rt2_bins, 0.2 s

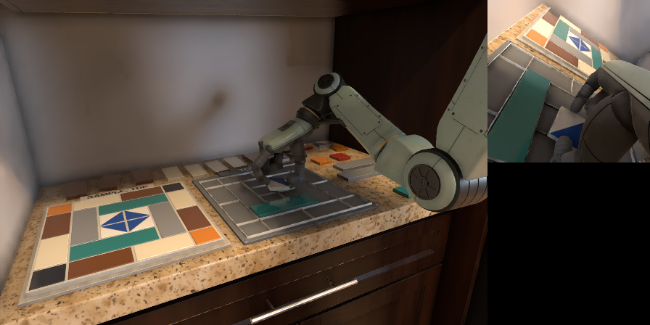R 538 76 35, 0 13 -99, 25 96 13, 26, tips 22 25 129, 22 86 131, 8 54 76, -13 52 68. Base. Camera -50 501 341, 82 -47 -32, -50 -86 -3

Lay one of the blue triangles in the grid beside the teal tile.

0 122 138 126 128 128 149 232 128 128 128 128 128 128 128 128 128 128 128 128 128 128 128
